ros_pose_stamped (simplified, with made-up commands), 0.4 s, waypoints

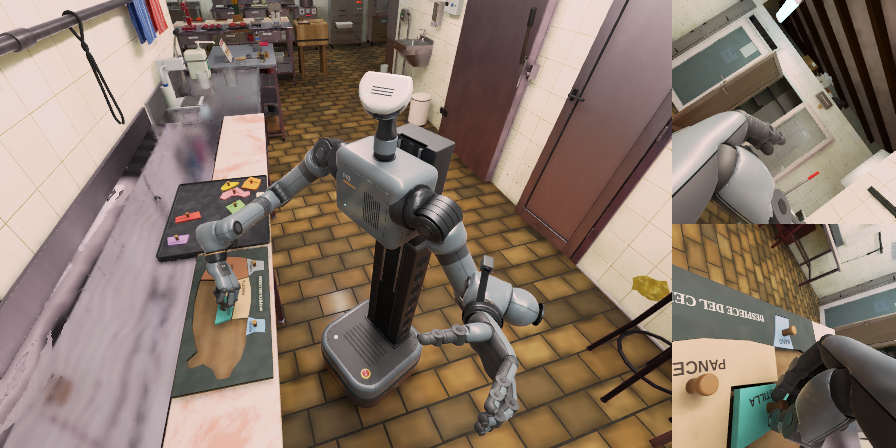R 581 -113 47, 45 8 -89, -19 98 -1, 7, tips 17 35 123, 25 58 124, 6 58 124, -14 43 56. L 396 504 436, 97 -18 17, -16 -98 -12, 96, tips 17 13 122, 29 -106 123, 6 -107 125, -18 -107 121. Base. Camera 638 558 874, -45 -60 -66, -80 60 -1
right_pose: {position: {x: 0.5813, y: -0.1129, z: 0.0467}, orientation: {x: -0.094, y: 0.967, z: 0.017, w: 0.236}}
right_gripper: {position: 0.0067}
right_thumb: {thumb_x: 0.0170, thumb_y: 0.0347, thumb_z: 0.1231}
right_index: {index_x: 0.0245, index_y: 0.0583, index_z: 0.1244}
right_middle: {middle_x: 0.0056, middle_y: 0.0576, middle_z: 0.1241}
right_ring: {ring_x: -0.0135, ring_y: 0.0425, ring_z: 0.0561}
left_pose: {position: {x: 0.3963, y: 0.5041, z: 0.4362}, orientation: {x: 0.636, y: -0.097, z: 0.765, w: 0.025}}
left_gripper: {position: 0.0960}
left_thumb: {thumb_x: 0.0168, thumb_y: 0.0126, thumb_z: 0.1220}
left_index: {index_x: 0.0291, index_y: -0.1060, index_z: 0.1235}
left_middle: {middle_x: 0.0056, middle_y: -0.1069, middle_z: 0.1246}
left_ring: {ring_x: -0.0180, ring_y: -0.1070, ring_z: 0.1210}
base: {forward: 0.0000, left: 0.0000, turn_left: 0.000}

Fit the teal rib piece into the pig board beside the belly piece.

right_pose: {position: {x: 0.5803, y: -0.1127, z: 0.0381}, orientation: {x: -0.093, y: 0.967, z: 0.018, w: 0.236}}
right_gripper: {position: 0.0000}
right_thumb: {thumb_x: 0.0184, thumb_y: 0.0455, thumb_z: 0.1199}
right_index: {index_x: 0.0245, index_y: 0.0530, index_z: 0.1226}
right_middle: {middle_x: 0.0056, middle_y: 0.0531, middle_z: 0.1223}
right_ring: {ring_x: -0.0134, ring_y: 0.0426, ring_z: 0.0560}
left_pose: {position: {x: 0.3971, y: 0.5031, z: 0.4367}, orientation: {x: 0.635, y: -0.097, z: 0.766, w: 0.025}}
base: {forward: 0.0002, left: 0.0000, turn_left: -0.001}
